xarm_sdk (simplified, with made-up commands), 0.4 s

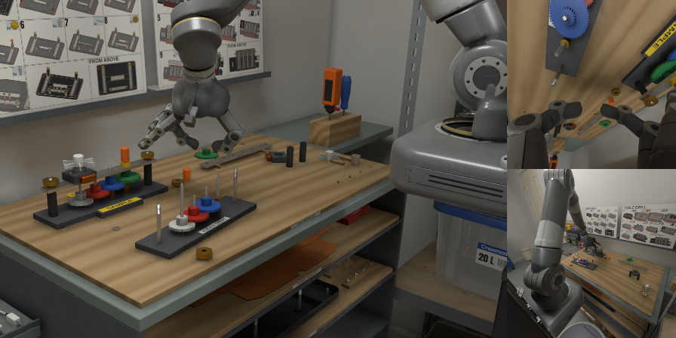R 571 132 1016, 19 -34 -92, 92 38 5, 28, tips 0 -27 158, 30 124 157, 0 24 160, -30 124 157. Base. Camera -183 1071 1375, 53 -79 -32, -82 -57 4
arm.set_servo_cartesian([571.3, 132.2, 1015.5, 177.2, 22.8, 111.4])
arm.set_gripper_position(157)
arm.move_thumb(0.0, -27.0, 158.3)
arm.move_index(30.3, 124.4, 157.1)
arm.move_middle(0.0, 24.3, 160.3)
arm.move_ring(-30.3, 124.4, 157.0)
base.move(0.0, 0.0, 0.0)

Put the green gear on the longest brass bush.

arm.set_servo_cartesian([638.4, 45.4, 1001.7, 176.8, 21.3, 122.6])
arm.set_gripper_position(156)
arm.move_thumb(0.0, -26.7, 158.5)
arm.move_index(30.3, 124.2, 157.5)
arm.move_middle(0.0, 24.5, 160.2)
arm.move_ring(-30.3, 124.5, 156.9)
